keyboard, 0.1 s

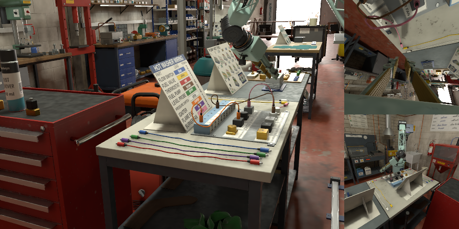R 453 280 1586, 63 65 43, -54 -3 84, 26. Base. Camera 1315, -1 28 96, 100 3 0

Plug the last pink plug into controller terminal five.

> d12 f8 w2 q4 l1
